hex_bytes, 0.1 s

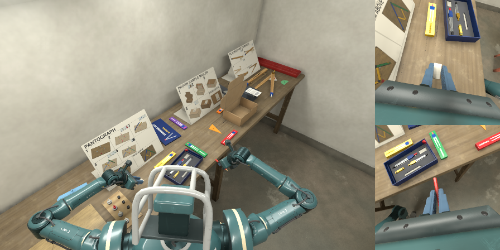R 184 962 768, -32 84 44, 80 -1 60, 8. L -262 1041 712, 48 76 44, 68 -1 -73, 19. Base. Camera 1112, 0 67 75, 100 0 0

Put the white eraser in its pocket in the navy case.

84B7C383F87D815726ED57E07E978D800800800DD4800800800
